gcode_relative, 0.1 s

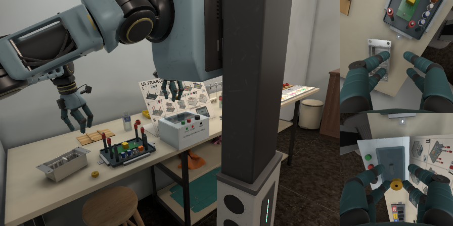R 329 -169 211, 0 0 -100, 96 -26 0, 40, tips 18 -28 131, 19 28 131, -19 19 133, -19 -19 133. L 430 232 182, 5 -13 -99, -97 -24 -2, 23, tips 18 20 131, 19 -19 131, -19 -28 131, -19 28 132. Base. Camera -298 525 453, 65 -69 -32, -74 -67 -7

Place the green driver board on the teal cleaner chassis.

T1 G91 G1 X0.0 Y0.3 Z0.1 A0.0 B0.0 C0.0 S39.8
T2 G91 G1 X-1.1 Y16.1 Z2.9 A2.0 B0.1 C-5.9 S23.4
